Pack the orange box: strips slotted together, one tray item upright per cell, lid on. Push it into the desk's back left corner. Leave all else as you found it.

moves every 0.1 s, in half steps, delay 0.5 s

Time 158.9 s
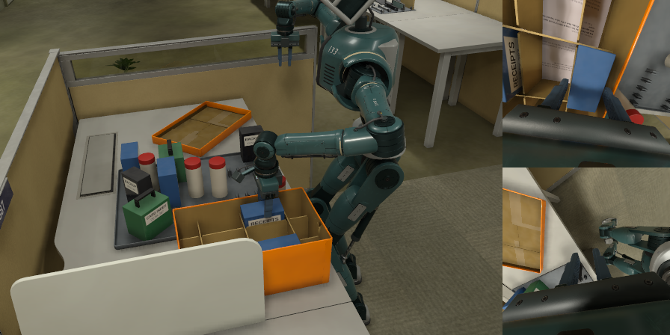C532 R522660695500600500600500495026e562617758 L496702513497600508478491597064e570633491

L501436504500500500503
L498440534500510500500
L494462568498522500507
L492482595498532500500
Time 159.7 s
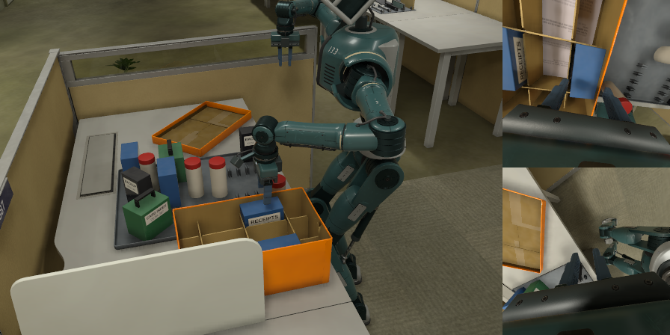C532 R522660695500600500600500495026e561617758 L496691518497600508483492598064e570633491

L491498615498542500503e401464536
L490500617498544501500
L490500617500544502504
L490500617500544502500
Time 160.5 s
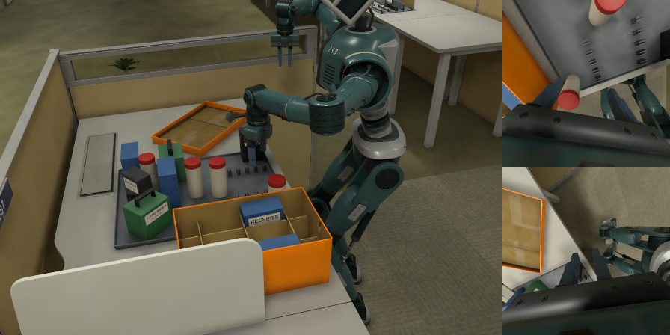C532 R522660695500600500600500495026e561617758 L492690570500600504546496589086e530621504

L490500617498542501504
L490500617500542502500
L490500617500540502504
L491500615498540501500
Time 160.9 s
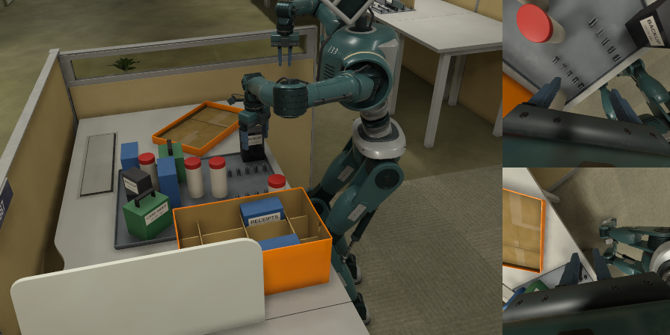C532 R522660695500600500600500495026e561617758 L490690595500600502572498569094e509618524

L490502609498538501500
L492510584500528500500e488510584
L495518556500518500500e495510554
L496514526e499504531
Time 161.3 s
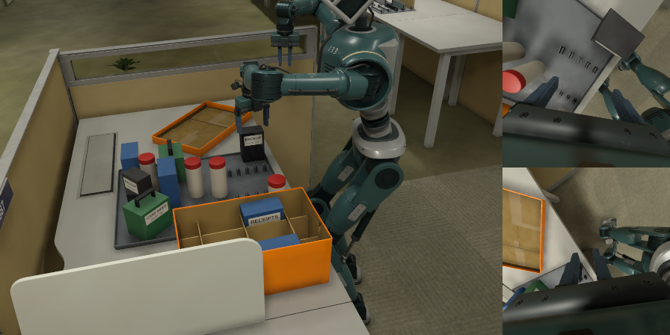C532 R522660695500600500600500495026e561617758 L487690621500600500590500543102e498618548

L498506510501502502500e500502510
hold
L500500500500500500500
hold
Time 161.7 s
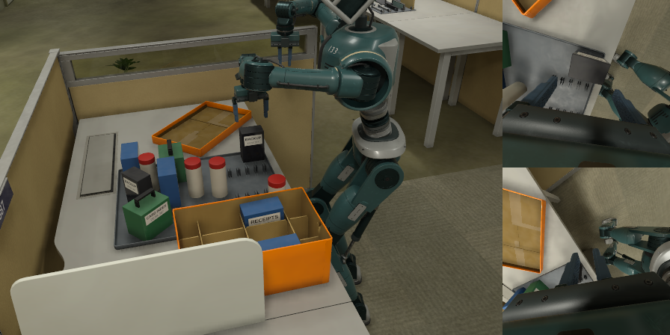C532 R522660695500600500600500495026e561617758 L486692639500600499597501523102e494621567

hold
hold
L499516498502500500500
L498534500502500499500
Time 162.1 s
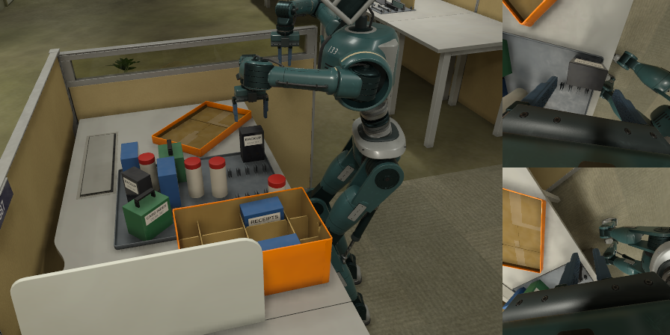C532 R522660695500600500600500495026e561617758 L486693641499600499598501521102e494621568

L500548500
L500552500
L500548500
L500540500
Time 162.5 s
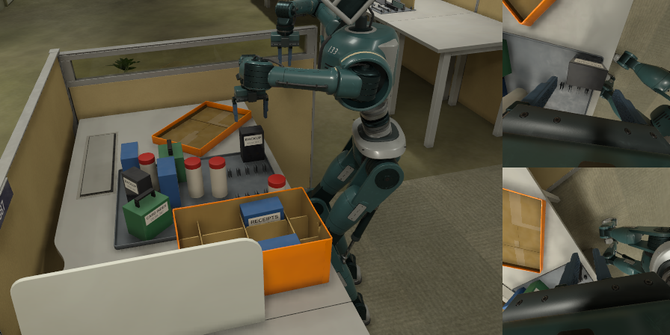C532 R522660695500600500600500495026e561617758 L486694641499600499598501521102e494621568

L500530500
L500520500
L500512500
L500504500
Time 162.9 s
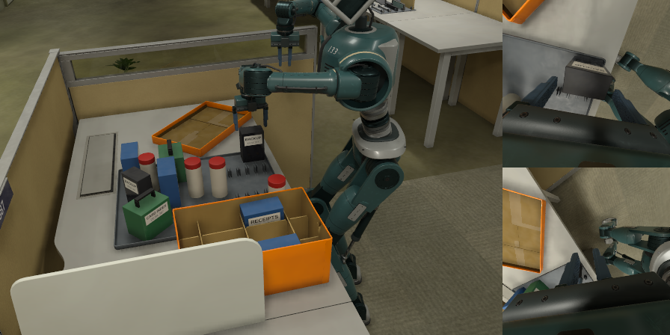C532 R522660695500600500600500495026e562617758 L486703641500600500598500521102e494626569

hold
L500498500500500500495
hold
L500500500500500500495
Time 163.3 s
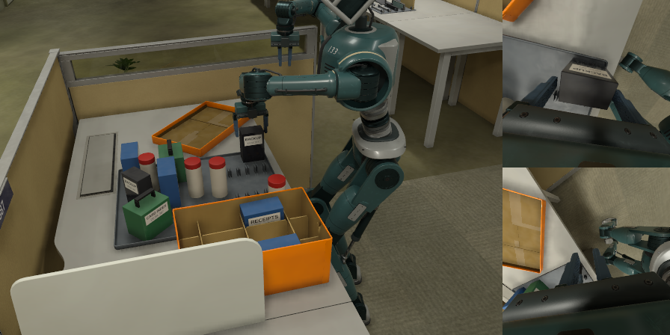C532 R522660695500600500600500495026e562617758 L486709640500600500598500521102e494630570

hold
L500500500500500500495
hold
L500500500500500500495
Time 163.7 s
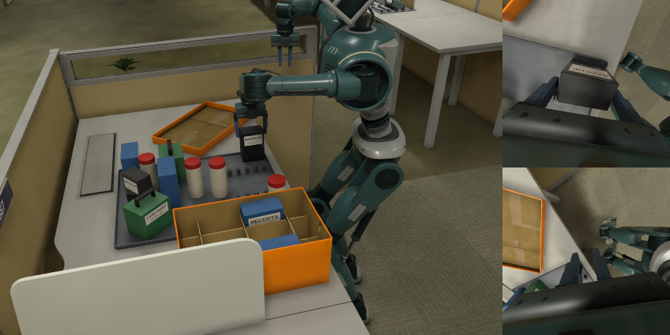C532 R522660695500600500600500495026e562617758 L486709640500600500598500521097e494630570

hold
hold
hold
L500464500500500500495
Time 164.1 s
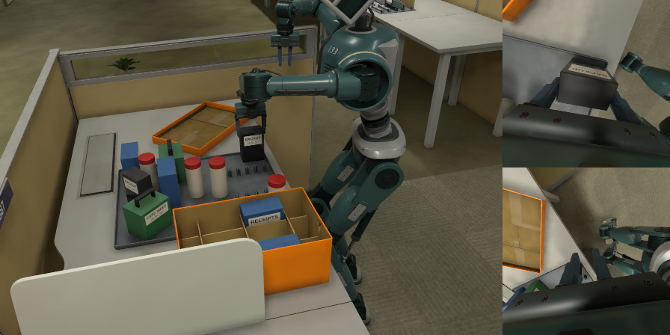C532 R522660695500600500600500495026e561617758 L486709640500600500598500521088e494630570

L500428500
L500406500
L501402494
L501398486500496500500
L506402477500492500500
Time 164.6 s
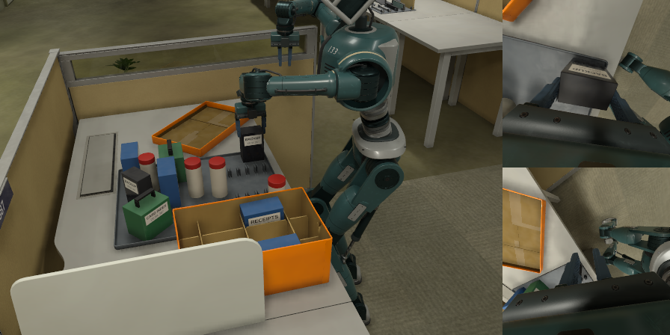C532 R522660695500600500600500495026e561617758 L486709640500600499598500521086e494630570

L511410462500488500500
L515420446500484500500e518452441
L521432423500478500500e525456422
L525446403500472500500e534466403
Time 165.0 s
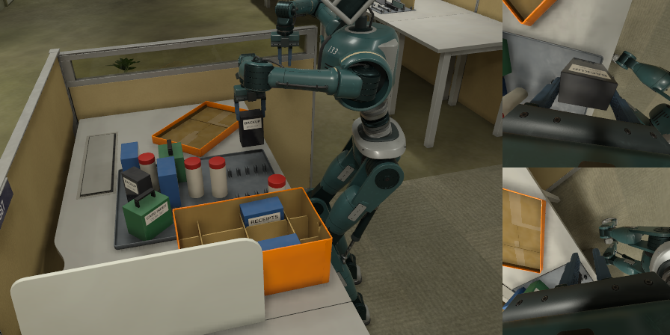C532 R522660695500600500600500495026e561617758 L486686639500600500597500523086e495618566

L529466390500466500500e542480393
L532482384500462500500e550496389
L533494382500462498500e560504389
L533500382499462498500e568512391
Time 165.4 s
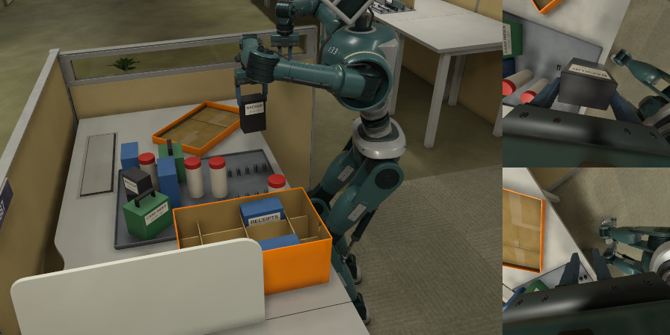C532 R522660695500600500600500495026e562617758 L489669627500600500594500534086e499608553

L533502382499460498500e579516394
L531500382500460500500
L531500380500460500500
L533502380498460500500
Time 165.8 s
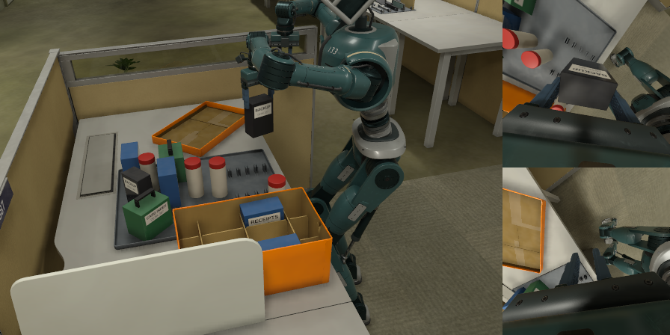C532 R522660695500600500600500495026e562617758 L495664606499600501583500555086e506606535

L533502380499458498500
L533500380499458498500
L531500380498460500500
L531500382498460500500
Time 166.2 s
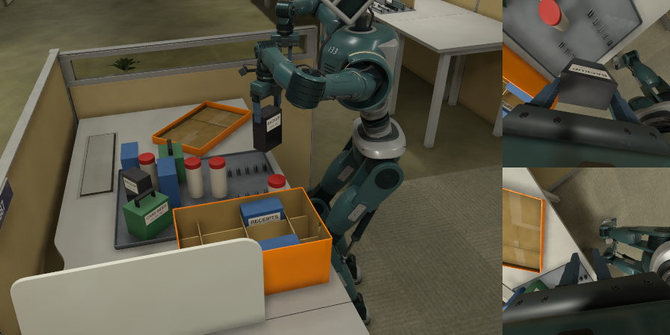C532 R522660695500600500600500495026e562617758 L502664578499600501561500579086e529612507

L531500382500460500500
L531500380500460500500
L531502380499462498500e590556503
L531502380499462498500e580540509
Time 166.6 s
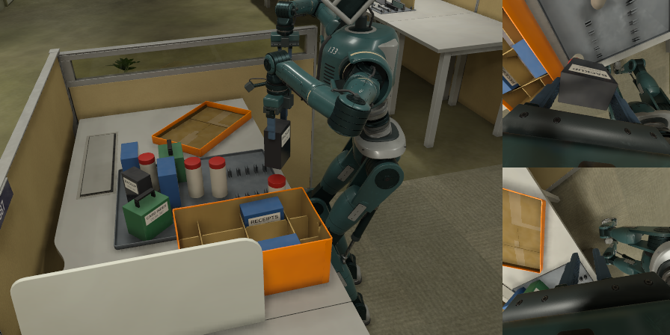C532 R522660695500600500600500495026e562617758 L510664552500600500535500594086e554624493

L531502380500464498500e582512511
L532502384498466500500e579486513
L524508409498472500500e557476512
L515516438498482500500e539476509
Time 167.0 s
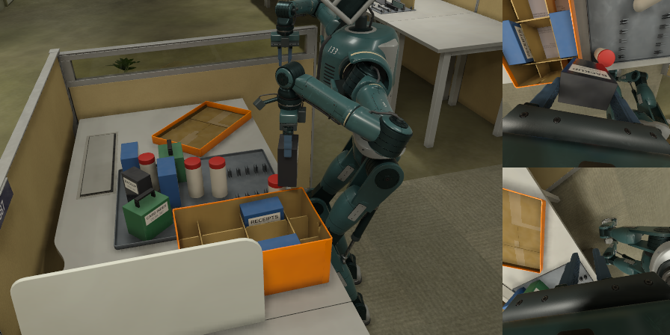C532 R522660695500600500600500495026e562617758 L516664527500600501506499600086e577637492

L506514466498490500500e521482505
Le508488502
L500500498
Le502490500
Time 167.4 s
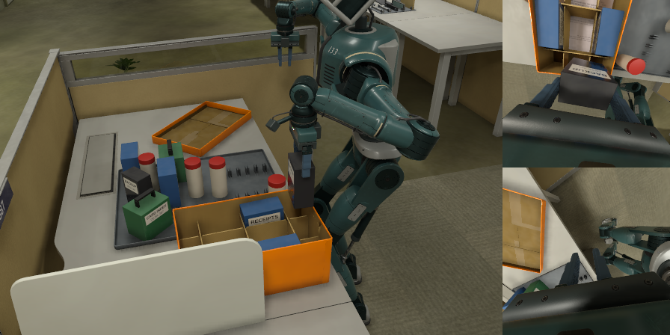C532 R522660695499600500600501495026e562617758 L523665504500600501482499598086e592636494

hold
L500498500
hold
hold
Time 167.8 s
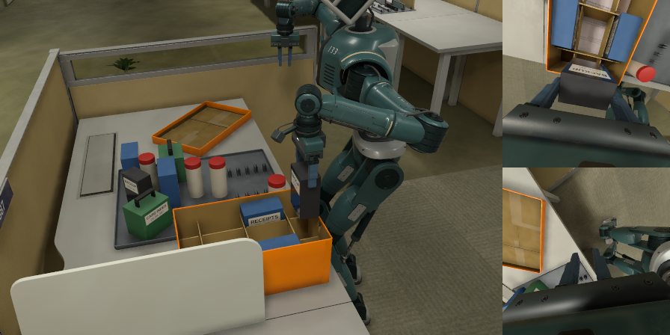C532 R522660695500600500600500495026e561617758 L524667500500600500477500597086e595633495

L500512500e506492501
L502530500e514484503
L502548500e515482506
L500558500e512492503
L500556500
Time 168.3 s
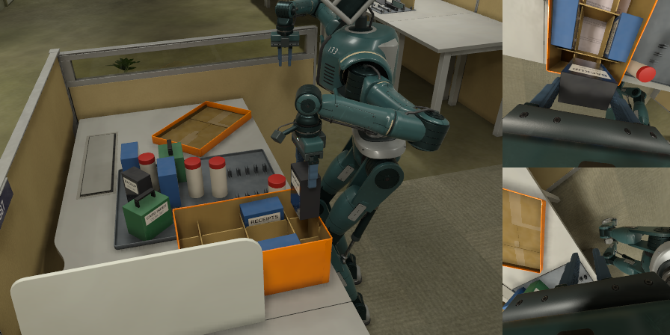C532 R522660695500600500600500495026e562617758 L524667500501600500477500597086e596632495

L500550500
L500542500
L500538502
L500542502
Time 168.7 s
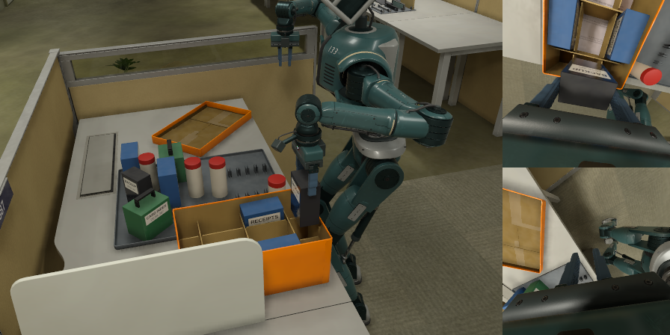C532 R522660695500600500600500495026e562617758 L524677500501600500477500597086e598630496

L500550500
L500556500e495506497
L500558500
L500554500
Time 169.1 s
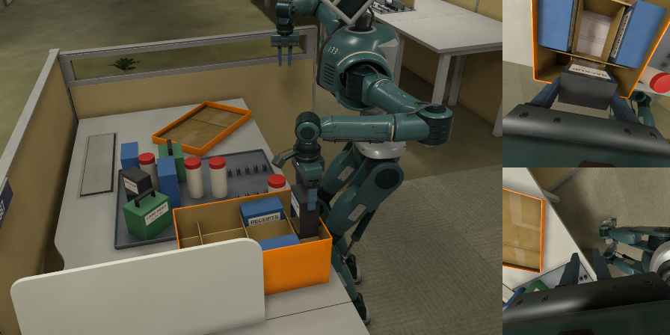C532 R522660695500600500600500495026e562617758 L524686500501600500477500597086e599629496

L502546500
L500532502
L500520500
L500508500
